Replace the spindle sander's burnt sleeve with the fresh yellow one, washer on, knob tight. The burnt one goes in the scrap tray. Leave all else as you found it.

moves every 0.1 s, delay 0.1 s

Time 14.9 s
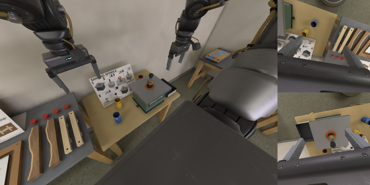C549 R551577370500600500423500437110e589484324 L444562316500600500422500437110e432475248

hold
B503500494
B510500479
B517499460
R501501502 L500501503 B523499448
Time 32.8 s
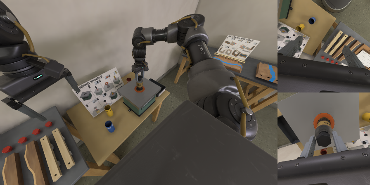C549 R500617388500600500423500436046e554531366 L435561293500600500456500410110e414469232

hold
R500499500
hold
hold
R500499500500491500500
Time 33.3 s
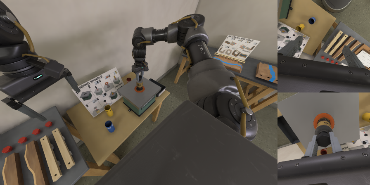C549 R500617388500600500423500436032e554531366 L435562293500600500456500410110e414469232

R500499500500471500500e499494499
R500499500500453500500
R500499500500446500500
R500499500499445500500e498492498
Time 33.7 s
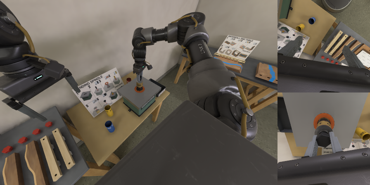C549 R500617388500600500469500405032e554529366 L435562293500600500456500410110e414470232

R500499500499444500500
R500499500500445500500
R500499500500445500500e497491498
R500498500500444500500
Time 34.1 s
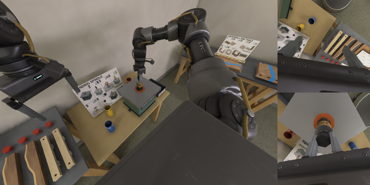C549 R500617388500600500546500411032e553525365 L435562293500600500456500410110e414470232

R500498500500444499500e498499500
R500498500500444499500
R500498500500445500500
R500498499500444499500e499500500
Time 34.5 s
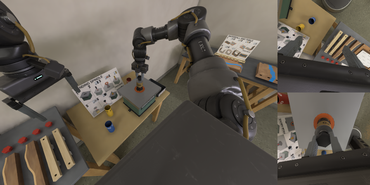C549 R500617388500600500596501472032e553525365 L435562293500600500456500410110e414470232

R500498499500445499500
R500498499500444499500
R500498499500444499500e499500500
R500498499500444499500
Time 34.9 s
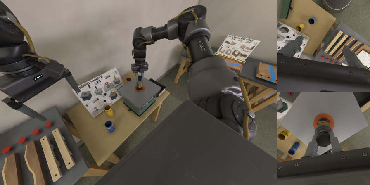C549 R500617388499600500587500550032e553525365 L435562293500600500456500410110e414469232

R500498500500445499500
R500498500500445499500e499499500
R501497500500444499500
R501497500500445499500
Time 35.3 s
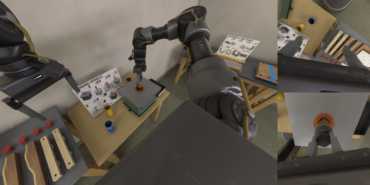C549 R500617388499600500525500597032e553525365 L435562293500600500456500410110e414469232

R501497500500444499500e498500500
R501497500501445499500
R501497500501444500500
R500497500500445500500e498499500
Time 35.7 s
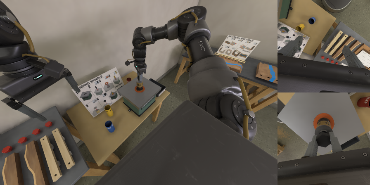C549 R500617388500600499439500580032e552524365 L435562293500600500456500410110e414469232

R500497500501445500500
R500497500501453500500
R500497500501473500500
hold
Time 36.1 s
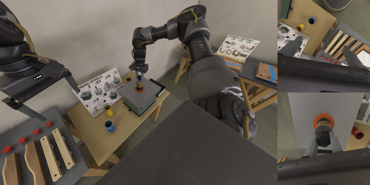C549 R500617388500600500407500537032e552524365 L435562293500600500456500410110e414469232

hold
R500497500500500500515
hold
hold
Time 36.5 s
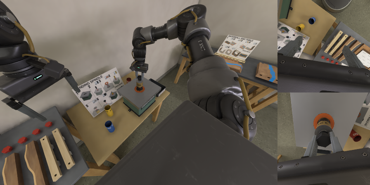C549 R500616388500600499407500537046e552524365 L435562293500600500456500410110e414470232

hold
R501500500501502500500
R501501500500518500500
R500500500500539500500
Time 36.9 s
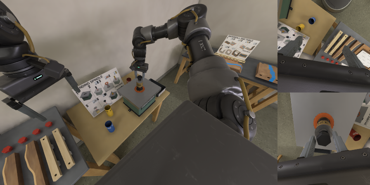C549 R500616388500600500411500546047e552524365 L435562293500600500456500410110e414470232

R500500500500552500500
R500500500500556500500
R500501499500557500500
R500500499500556500500e501505501
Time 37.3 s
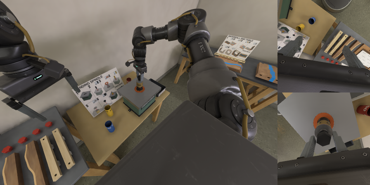C549 R500616388500600500469500595047e553528366 L435562293500600500456500410110e414470232

R500500500500556500500
R500500500500556500500
R500500499500556500500e500500500
R500500500500556500500
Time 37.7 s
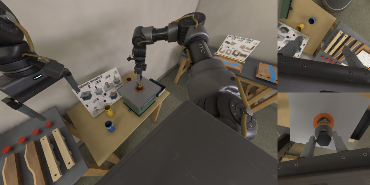C549 R500616388500600500555500583047e554529366 L435561293500600500456500410110e414469232

R499500500501555500500e499500500
R500501499500557500500e500500500
R500500500500556500500e500495499
R500499500500556500500
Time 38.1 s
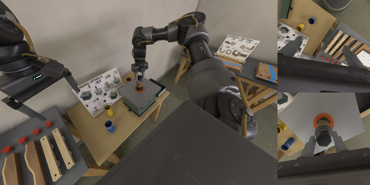C549 R500616388500600500596500528047e554529366 L435561293500600500456500410110e414469232

R500499500500556500500
R500500500500556500500e499499500
R500501500500555500500
R499500499500555500500
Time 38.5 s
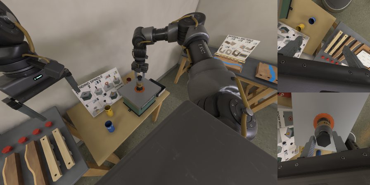C549 R500617388500600500581500441047e554529366 L435562293500600500456500410110e414470232

R500500499500556500500e498500500
R500499500500556500500e497495499
R500500500500555500500
R500500499500556500500e500501500
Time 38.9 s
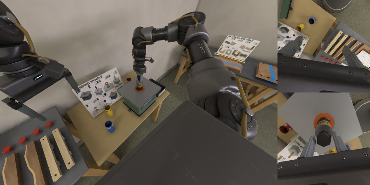C549 R500616388500600500523500403047e554529366 L435562293500600500456500410110e414470232

R501500500500555500500e500496499
R500500500500556500500
R500500500500556500500
R500500500500555500500e500499500
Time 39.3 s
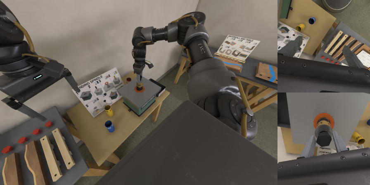C549 R500617388500600500447500415047e554530366 L435561293500600500456500410110e414469232

R500500500500538500500
R499500499500517500500
R500500499
hold
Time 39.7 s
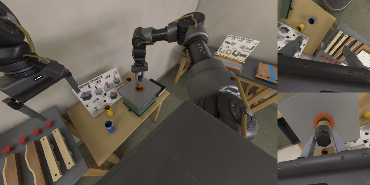C549 R500617388500600500421500439047e553529366 L435562293500600500456500410110e414470232

hold
hold
R500500500500500500468
hold
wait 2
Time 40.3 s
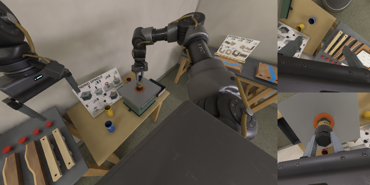C549 R500617388500600500421500439032e554529366 L435562293500600500456500410110e414470232

R500500500500491500500
R500500500500471500500e500493498
R500499500500453500500
R500499500500445500500
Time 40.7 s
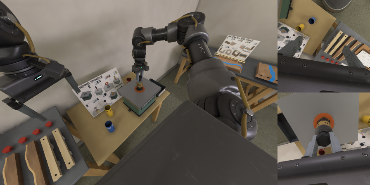C549 R500617388500600500448500414032e553527366 L435561293500600500456500410110e414469232

R500499500500444500500
R500499500500445500500e497491498
R500499500500444500500
R500499500500443500500e500497499
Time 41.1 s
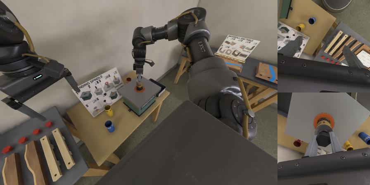C549 R500617388500600500515500401032e552524365 L435562293500600500456500410110e414469232

R500499500500444500500
R500499500500445500500
R500499500500444500500e499502501
R500499500500444500500
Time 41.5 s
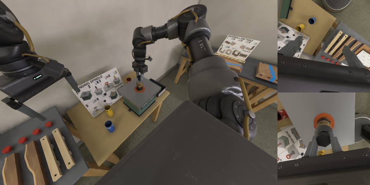C549 R500616388500600500582500443031e552524365 L435561293500600500456500410110e414469232

R500498500500444500500
R500498500500443500500e499500500
R500498500500443500500
R500498500500444500500
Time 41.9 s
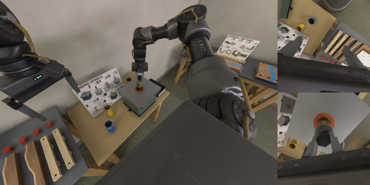C549 R500617388500600500595500530031e553525365 L435562293500600500456500410110e414469232

R500498500500444499500e499500500
R500498500500444500500
R500498500500444500500
R500498500500444500500e499499500
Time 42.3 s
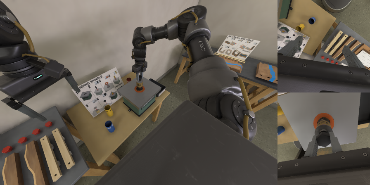C549 R500616388500600500545500589031e552524365 L435561293500600500456500410110e414469232

R500498500500444500500
R500498500500444500500
R500497500501444500500e500500500
R500497500501444500500
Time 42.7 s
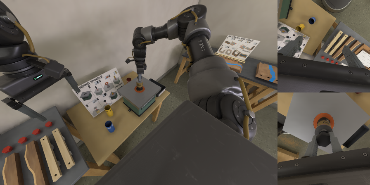C549 R500617388500600500476500597031e552524365 L435562293500600500456500410110e414470232

R500497500500444500500
R500497500500444500500
R500497500501452500500e500500500
R500497500500473500500
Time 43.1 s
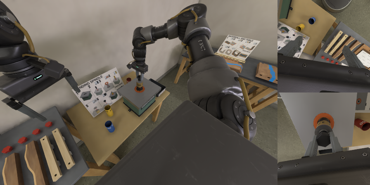C549 R500617388500600500414500550031e552523365 L435562293500600500456500410110e414470232

R500497500500491500500
hold
hold
R500499499500500500500
hold
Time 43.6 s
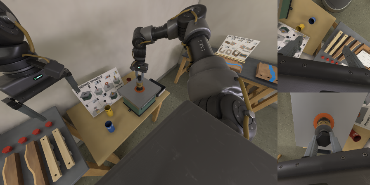C549 R500617388500600500407500537031e552524365 L435562293500600500456500410110e414470232

hold
hold
R500499499500500500515
hold
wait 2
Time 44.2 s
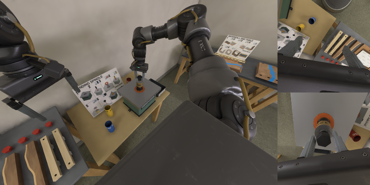C549 R500616388500600500407500537046e552524365 L435562293500600500456500410110e414470232

R500500500500505500500
R500500501500525500500
R500499501500545500500
R500499500500554500500
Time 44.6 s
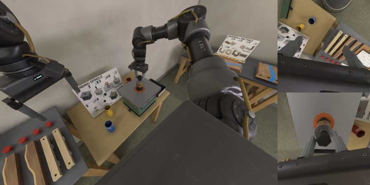C549 R500616388500600500424500565046e553525365 L435562293500600500456500410110e414470232

R500499499500556500500
R500500499500555500500
R500500500500555500500e501504501
R500500500500556500500
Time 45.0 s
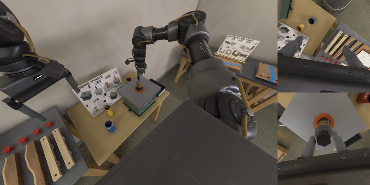C549 R500616388500600500504500600046e554529366 L435562293500600500456500410110e414470232

R500500500500555500500e499499500
R500501499500557500500
R500500499500556499500e499501500
R500500499500556500500e499500500
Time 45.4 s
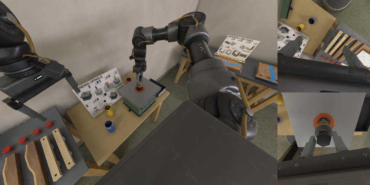C549 R500616388500600500568500574046e554529366 L435562293500600500456500410110e414470232

R500500500500556500500e499496499
R500500500500556500500
R500500500500555500500
R500500500500556500500e499499500
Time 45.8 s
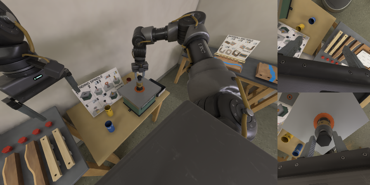C549 R500616388500600500600500502046e554529366 L435562293500600500456500410110e414469232

R501500500500555499500
R500499500500555500500e499500500
R500500499500556500500
R500500500500556500500e499496499
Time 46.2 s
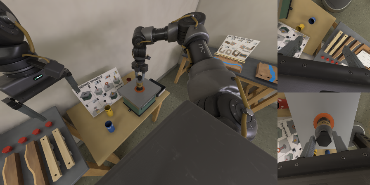C549 R500616388500600500571500429046e554529366 L435561293500600500456500410110e414469232

R500500500500556500500
R500499500500556500500
R500500499500555500500e499499500
R500501500500556500500
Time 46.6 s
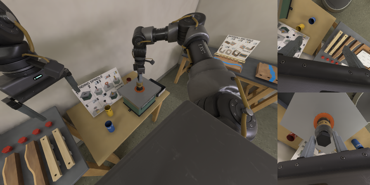C549 R500616388500600500498500400046e554529366 L435562293500600500456500410110e414469232

R500500500500556500500
R500500500500556500500e499499500
R500500500500550500500
R500499499500532500500e498496499
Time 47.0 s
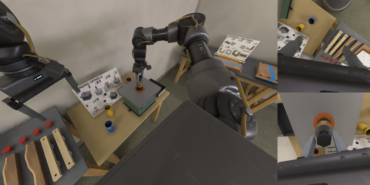C549 R500617388500600500424500435046e554529366 L435562293500600500456500410110e414470232

hold
hold
R500500500
R500500500500500500469
hold
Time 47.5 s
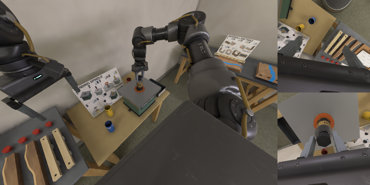C549 R500616388500600500421500438046e554528366 L435561293500600500456500410110e414469232

hold
hold
hold
hold
R500500500
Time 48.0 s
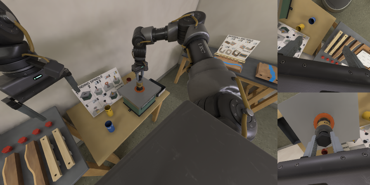C549 R500616388500600500421500438032e553528366 L435561293500600500456500410110e414469232

hold
R500500500500495500500
R500500500500475500500
R500500500500456500500
